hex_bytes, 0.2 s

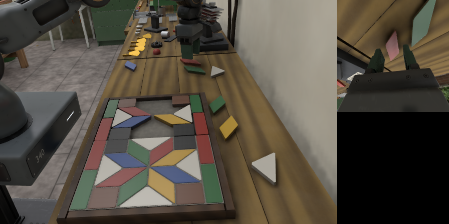R 57 332 977, 1 100 -1, -46 0 -89, 48. Camera 365, -3 50 87, 100 6 0

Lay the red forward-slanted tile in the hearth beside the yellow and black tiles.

80F7EC891800800800A1F
